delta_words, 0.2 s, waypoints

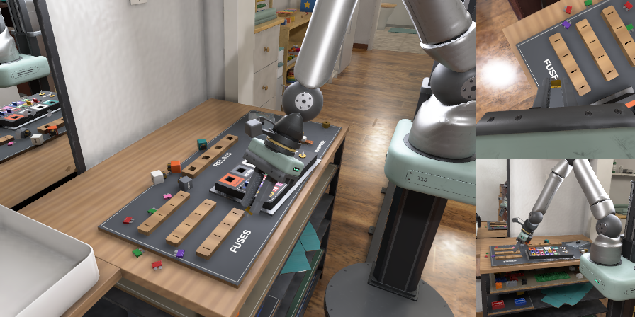R 28 435 584, -42 86 -28, -62 -5 78, 17. Base. Camera 521, 0 49 87, 100 0 0

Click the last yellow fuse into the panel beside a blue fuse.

R right 9 up 4 away 32 tipaway 12 ccw 4 tipright 13 close 17 B500500500
